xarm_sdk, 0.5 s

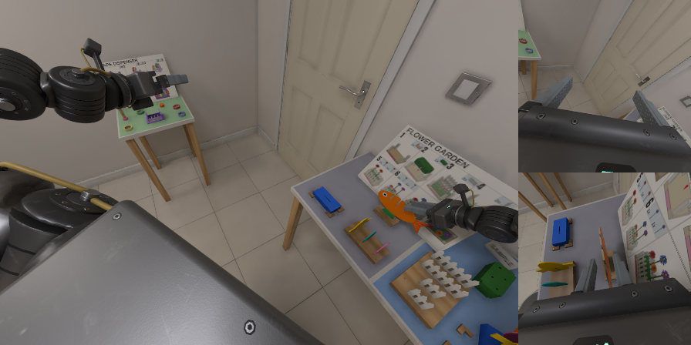R 726 -228 140, 37 66 -66, 87 -49 0, 30. L 418 528 514, 94 18 -29, 27 -91 33, 110. Camera 116 42 742, 56 36 -75, 54 -84 0
right.set_servo_cartesian([725.5, -228.3, 139.6, -180.0, -48.8, 60.7])
right.set_gripper_position(231)
left.set_servo_cartesian([417.6, 528.4, 514.2, 131.8, -64.1, 61.8])
left.set_gripper_position(850)

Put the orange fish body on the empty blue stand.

right.set_servo_cartesian([734.3, -211.3, 121.8, -180.1, -48.8, 60.7])
left.set_servo_cartesian([417.5, 528.6, 514.2, 131.8, -64.1, 61.9])
